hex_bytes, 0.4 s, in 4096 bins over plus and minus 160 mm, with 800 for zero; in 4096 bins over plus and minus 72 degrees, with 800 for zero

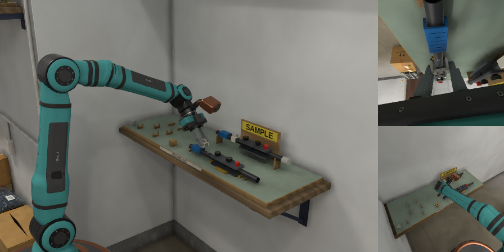R 63 624 1559, 46 76 -47, 69 3 72, 30. Camera 710, 0 33 94, 100 0 0

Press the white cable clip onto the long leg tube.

7917EC8AE8437A8885FFF
